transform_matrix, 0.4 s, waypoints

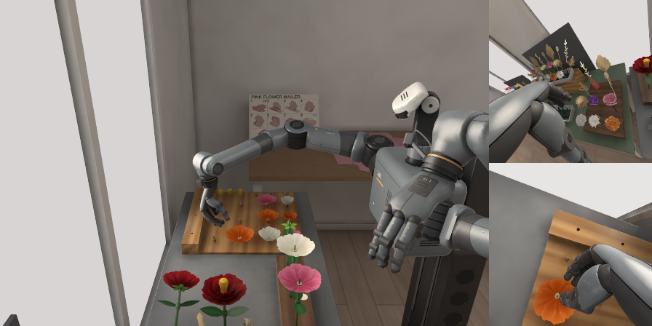R 633 -186 102, -67 31 -68, 62 -27 -73, 20, tips 17 29 124, 25 65 125, 6 65 125, -13 40 66. L 300 478 472, 1 0 -100, -82 -58 -1, 96, tips 17 13 122, 29 -106 123, 6 -107 125, -18 -107 121. Base. Camera 594 1067 910, -3 -91 -42, -100 4 -1
right matrix: 0.411 0.623 -0.666 0.633 0.912 -0.275 0.305 -0.186 0.007 -0.732 -0.681 0.102; gripper: 0.020; thumb: 0.017 0.029 0.124; index: 0.025 0.065 0.125; middle: 0.006 0.065 0.125; ring: -0.013 0.040 0.066
left matrix: 0.576 -0.818 0.005 0.300 -0.818 -0.576 0.004 0.478 0.000 -0.007 -1.000 0.472; gripper: 0.096; thumb: 0.017 0.013 0.122; index: 0.029 -0.106 0.123; middle: 0.006 -0.107 0.125; ring: -0.018 -0.107 0.121
base: 0.000 0.000 0.000

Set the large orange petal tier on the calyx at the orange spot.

right matrix: 0.419 0.622 -0.661 0.645 0.908 -0.286 0.306 -0.213 0.002 -0.729 -0.685 0.085; thumb: 0.016 0.028 0.124
left matrix: 0.576 -0.818 0.005 0.299 -0.818 -0.576 0.004 0.478 0.000 -0.006 -1.000 0.472
